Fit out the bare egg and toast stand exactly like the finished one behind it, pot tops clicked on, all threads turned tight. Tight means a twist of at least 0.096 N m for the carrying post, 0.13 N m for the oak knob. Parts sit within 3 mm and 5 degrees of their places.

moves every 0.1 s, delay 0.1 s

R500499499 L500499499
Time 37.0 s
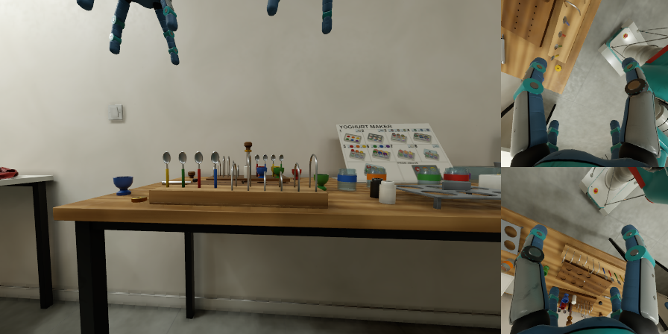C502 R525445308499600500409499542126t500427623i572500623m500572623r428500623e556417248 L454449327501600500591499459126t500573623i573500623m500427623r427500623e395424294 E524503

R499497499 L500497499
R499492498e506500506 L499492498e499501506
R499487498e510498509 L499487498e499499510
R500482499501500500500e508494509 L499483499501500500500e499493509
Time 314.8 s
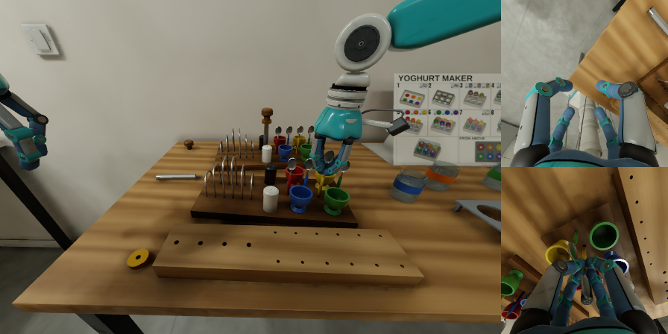C529 R541548328497600499403497478001t500492623i508500623m500507624r493500623e598469291 L421526300502600501516499599049t500531623i531500623m500469623r468500623e368441259 E500530

R501501499
R500501499
R500502499
R500503499i485499491m501484491r514499491
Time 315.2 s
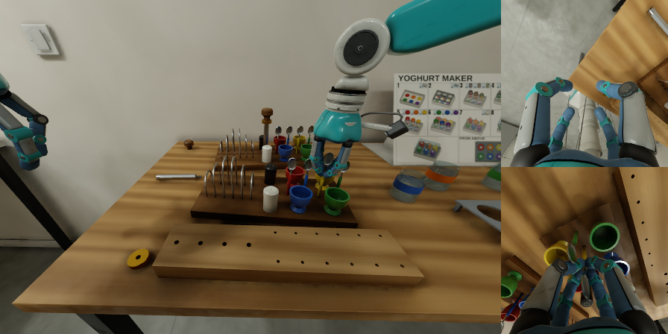C529 R541549328497600499403497478001t500492623i508500623m500507624r493500623e598470291 L421526300502600501516499599049t500531623i531500623m500469623r468500623e368441259 E500530

R500504499i485499491m501484491r514499491
R500504499i485499490m501484490r514499491
R500504499i485499491m501484490r514499491
R500504499i485499491m501484490r514499491e499500500
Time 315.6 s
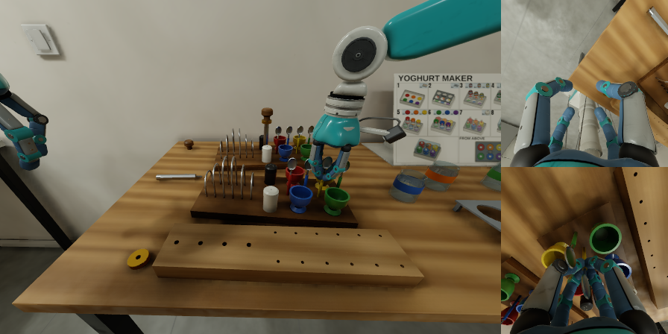C529 R541551328497600499403497478001t500492623i508500623m500507624r493500623e598471291 L421526300502600501516499599049t500531623i531500623m500469623r468500623e368441259 E500530

R500503499i485499491m501484490r514499491
R500502499i485499491m501484490r514499491
Ri485499491m501484490r514499491
R500499499i485499491m501484491r514499492
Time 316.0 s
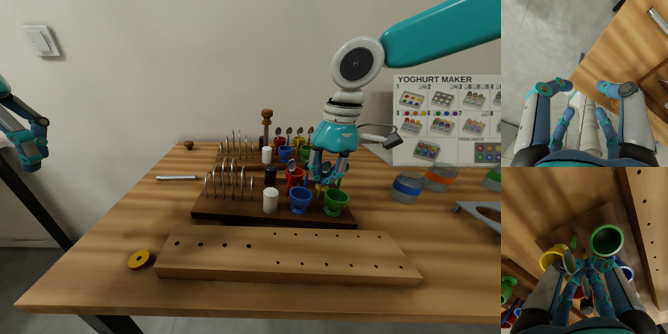C529 R541553328497600499403497478001t500492623i508500623m500507624r493500623e597472291 L421527300502600501516499599049t500531623i531500623m500469623r468500623e368441259 E500530

Ri485499491m501485491r514499492
Ri485498491m501484491r514498492
Ri485498491m501484490r514498491
Ri485498491m501484490r514498491
Ri485498491m501484490r514498491
Rt500508496i489499494m501488493r511499494
Rt500503499i496500498m500496498r504500498
Rt500499500i501500500m500501500r499500500
Rt500498500i502500500m500502500r498500500
Rt500497500i503500500m500503500r497500500
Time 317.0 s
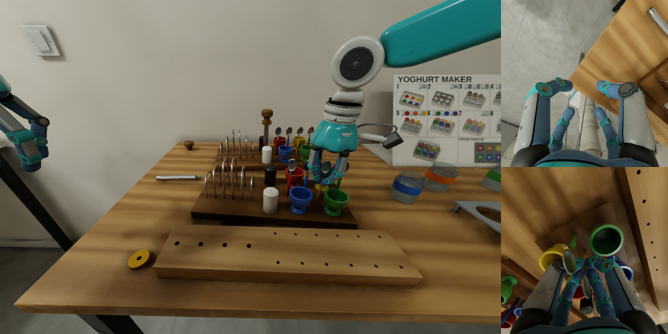C529 R541553328497600499403497478004t500491623i509500623m500509624r492500623e597472291 L421527300502600501516499599049t500531623i531500623m500469623r468500623e368441259 E500530

Rt500496500i504500500m500504500r496500500
Rt500490500i509500500m500511500r490500500
Rt500492500m500509500
Ri506500500r494500500
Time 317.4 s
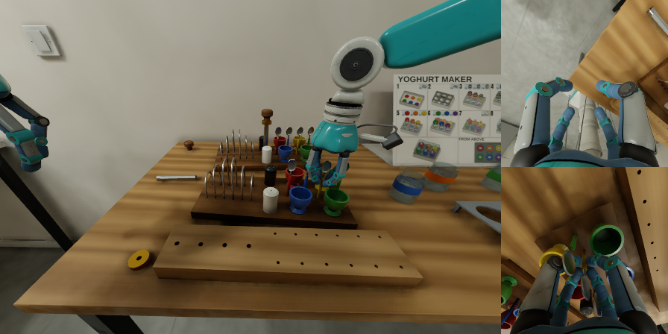C529 R541553328497600499403497478017t500484623i515500623m500515624r486500623e597472291 L421527300502600501516499599049t500531623i531500623m500469623r468500623e368441259 E500530

Rr497500500
Ri501500500m500501499
hold
hold
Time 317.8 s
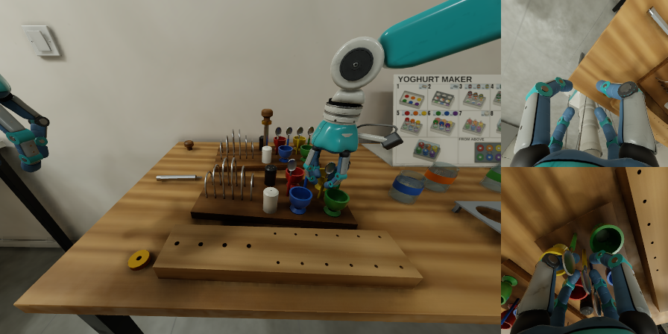C529 R541553328497600499403497478025t500481623i519500623m500519623r482500623e597472291 L421527300502600501516499599049t500531623i531500623m500469623r468500623e368441259 E500530

R501497499501500498500
R501496499501500497500t500505500i496500500m500496500r504500500
R500496499t500506500i495500500r505500500
Ri495500500m500496500
Rt500506500i494500500m500495500r505500500
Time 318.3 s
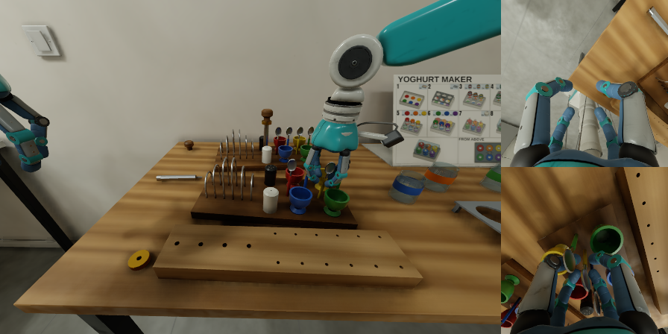C529 R541553328500600500403500478019t500484624i517500623m500517623r484500623e597471292 L421527300502600501516499599049t500531623i531500623m500469623r468500623e369441259 E500530

Rt500506500i494500500r505500500
Rt500506500i494500500m500495500r505500500
Rt500506500i494500500m500495500r505500500
Rt500506500i494500500m500495500r506500500
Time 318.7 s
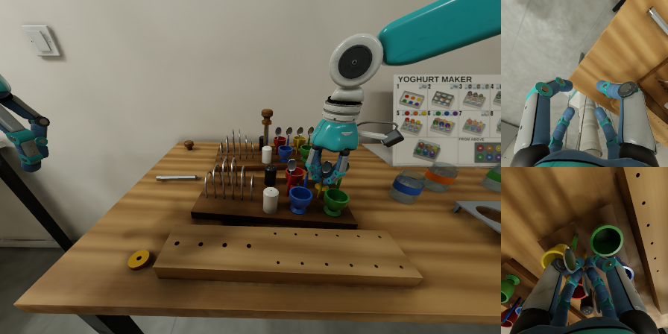C529 R541552328500600500403500478008t500491624i510500624m500512623r489500623e597471292 L421527300502600501516499599049t500531623i531500623m500469623r468500623e368441259 E500530

R500499499t500502499i494500499m500497500r506500500
R500499499500501500500t500503498i495500497m500496498r504500498
R500500499500502500500t500507495i490500493m500490494r509500494
Rt500511494i485500490m500485491r514500490
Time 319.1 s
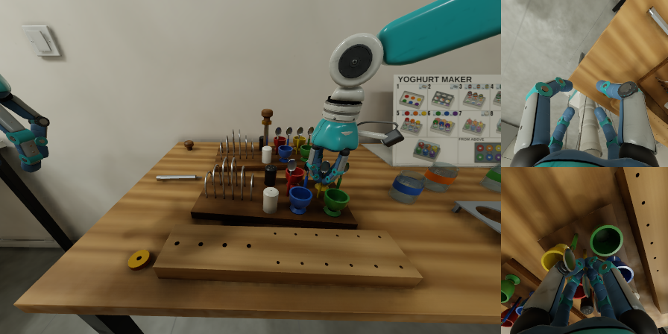C529 R541552328500600500402500478004t500493624i508500625m500511624r491500625e597471292 L421527300502600501516499599049t500531623i531500623m500469623r468500623e368441259 E500530

R500500499t500511493i484500490m500484490r516500490
Ri485500491r515500491
hold
Rt500510494m500485491
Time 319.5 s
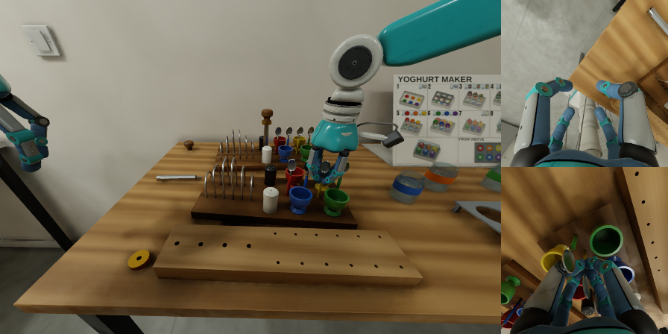C529 R541553328500600500402500479002t500495623i507500623m500510623r492500623e597471292 L421527300502600501516499599049t500531623i531500623m500469623r468500623e368441259 E500530

hold
hold
R500499499500497500500
R501499499500494500500
R501499500500492500500
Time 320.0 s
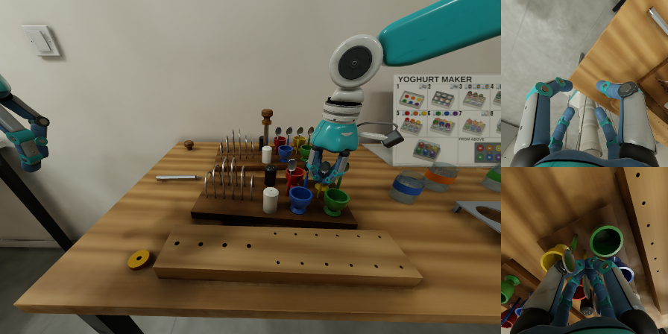C529 R541553328500600500403500477002t500495623i507500623m500510623r492500623e597471292 L421527300502600501516499599049t500531623i531500623m500469623r468500623e368441259 E500530

R501499500500493500500
R500499499500496500500
hold
hold
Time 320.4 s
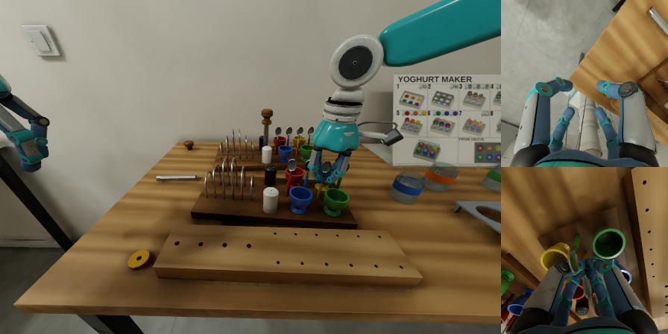C529 R541553328500600500405500469002t500495623i507500623m500510623r492500623e597471292 L421527300502600501516499599049t500531623i531500623m500469623r468500623e368441259 E500530

hold
Rt500505497i492500496m500492496r508500496
Rt500501500i499500500m500499500r501500500
Rt500499500i501500500m500501500r498500500
Rt500497500i503500500m500503500r497500500
Rt500496499i504500499m500504499r496500499
Rt500490499i509500499m500508499r492500499
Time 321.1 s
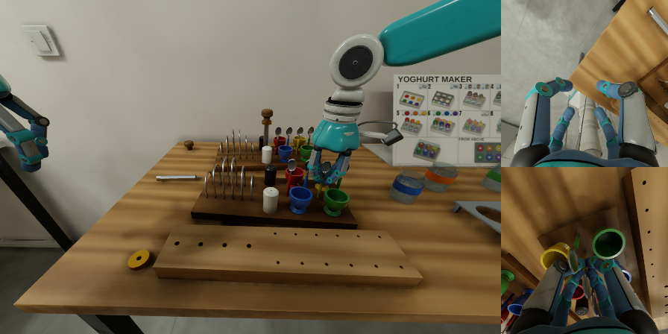C529 R541553328500600500405500469006t500492623i509500624m500512623r490500623e597471292 L421527300502600501516499599049t500531623i531500623m500469623r468500623e368441259 E500530

Rt500490500i510500500m500508500r492500500
Ri508500500m500505500
Rm500502501
hold
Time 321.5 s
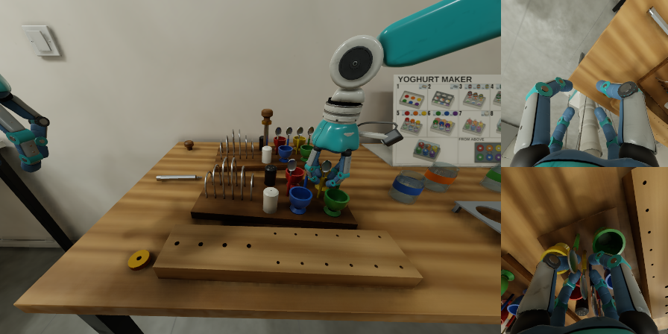C529 R541553328500600500405500469023t500482623i518500623m500519623r482500623e597471292 L421527300502600501516499599049t500531623i531500623m500469623r468500623e368441259 E500530

Rt500499500
hold
hold
hold
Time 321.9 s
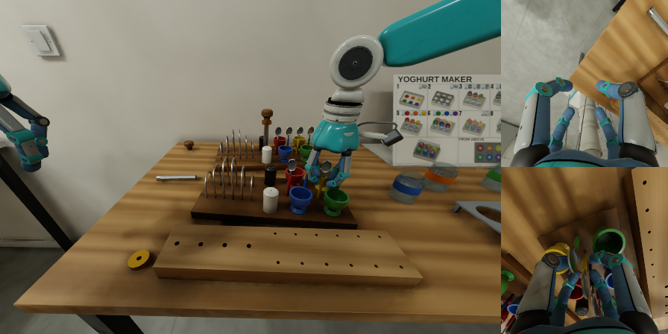C529 R541553328500600500405500469025t500481623i519500623m500519623r482500623e597471292 L421527300502600501516499599049t500531623i531500623m500469623r468500623e368441259 E500530

hold
hold
R500492499 L502500504500502500500t500499500i499500500m500501500r501500500
R500485499 L504502511500504500500t500494498i492500498m500508498r508500498
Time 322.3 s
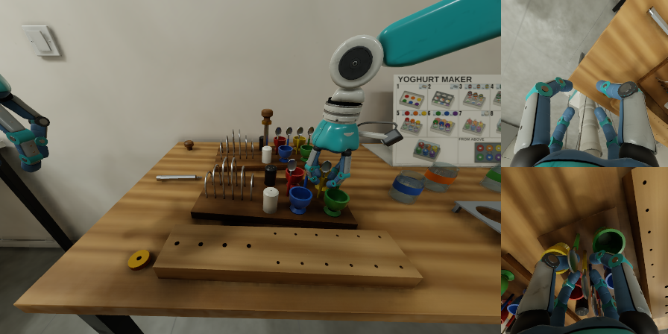C529 R541553328500600500405500469025t500481623i519500623m500519623r482500623e597471292 L422527300502600501516499599049t500531623i531500623m500469623r468500623e368441259 E500530

R501475500 L509504521500506500500t500498500i498500500m500502500r502500500
R501468500t500497500i503500500m500502500r497500500 L512507530500509501500t500494498i492500498m500508498r508500498
R501467499 L515509539500512501500t500502501i502500501m500498501r498500501
R503471497500499500500m500502500e506483496 L517510544500514500500t500501501
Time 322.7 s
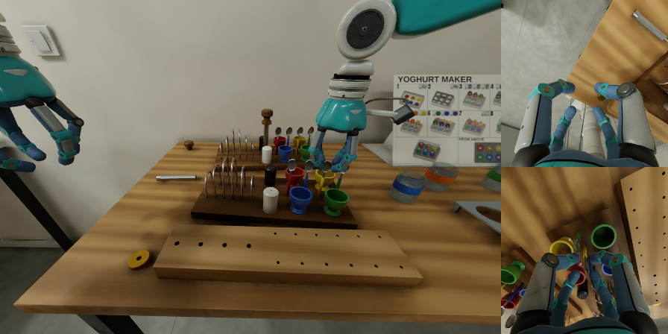C529 R542542328500600500405500469026t500480623i520500623m500520623r481500623e599466291 L426530311502600500527499596039t500527622i526500622m500474622r474500622e374443267 E500530

R513476491e513481492 L518510545500514500500
R524479484e524484486 L518511545501514501500
R536483477500499500500e536488478 L518512545501514501500
R542484473e540487472 L518512545501514500500
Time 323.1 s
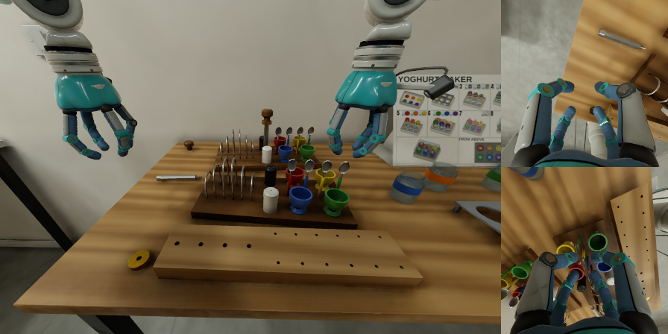C529 R549532323500600500405500468030t500478623i522500623m500521624r479500623e605459287 L434536331501600500547500588044t500529623i529500623m500471623r471500623e386449282 E500530

R545486471500499500500 L517514544500514500500
R544487471 L516516542500514501500
R541489473499499500500 L514519533501512501500
R536491476 L509520523501510500500
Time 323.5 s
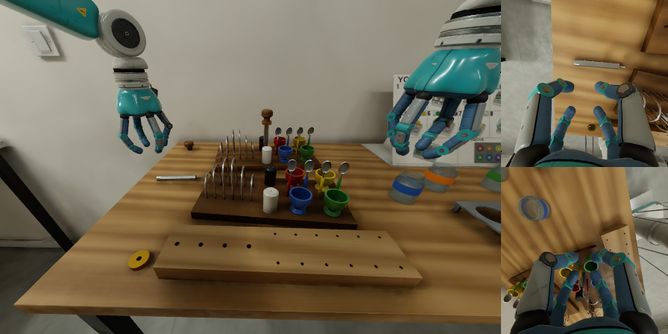C529 R570526309499600500406499466030t500478623i522500623m500521624r479500623e626453268 L442544351500600499566501575044t500529623i529500623m500471623r471500623e405464294 E500530

R526493482 L504517512501506500500
R516495489500499499500 L501512504
R507497495 L499505500
R502498498500500500500 L499501499
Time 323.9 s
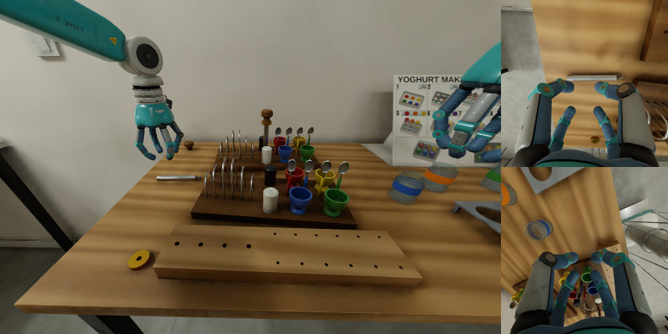C529 R577525304500600500406500465030t500478623i522500623m500521624r479500623e631452261 L443550354500600500570500572044t500529623i529500623m500471623r471500623e410469296 E500530

hold
R500499499
hold
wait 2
L500503499
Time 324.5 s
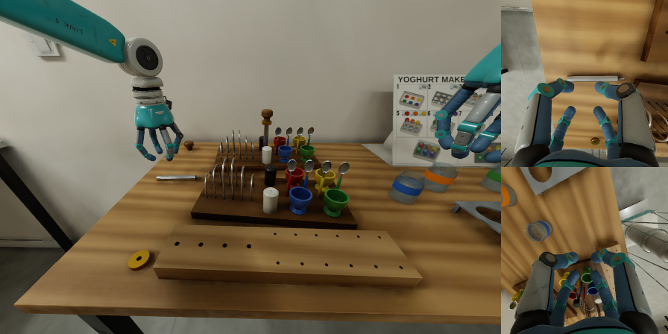C529 R578525304500600500406500465030t500478623i522500623m500521624r479500623e632452260 L443551354500600500570500572044t500529623i529500623m500471623r471500623e410469296 E500530

L500509500
L499520500
L498528500
L499531500500499500500
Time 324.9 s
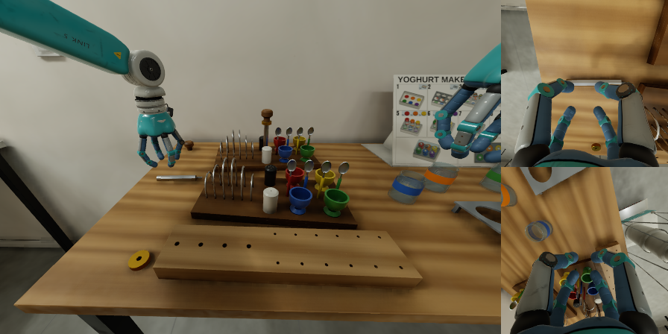C529 R578525304500600500406500465030t500478623i522500623m500521624r479500623e632452260 L443557354500600500570500572044t500529623i529500623m500471623r471500623e411472296 E500530

L500527500t500496500i496500500m500504500r504500500
L500520500t500496499i495500499m500505499r505500499
L500513499t500488495i484500494m500516494r516500494
L500505499t500497499i497500499m500503499r503500499
